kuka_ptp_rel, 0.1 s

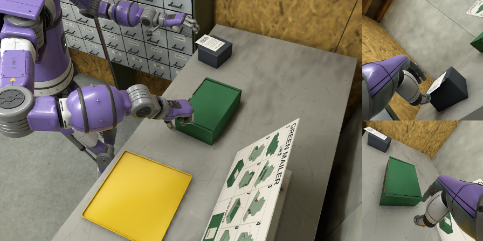R joints 86 84 -84 103 92 -36 -10, 469 -367 163, 8 4 -100, 90 43 9, 24, tips 15 19 124, 15 74 125, 6 43 74, -10 40 66. L joints 17 37 -18 100 25 -3 0, 546 210 103, 76 -15 -63, -56 36 -75, 34, tips 15 -23 124, 23 -71 125, 6 -72 125, -10 -40 66. Torso joints 505. Base. Camera 478 -971 914, -1 64 -77, 100 -4 -5

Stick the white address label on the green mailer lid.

L: PTP_REL {A1 1.29, A2 -0.04, A3 -2.07, A4 -3.22, A5 -0.67, A6 4.56, A7 -0.05}
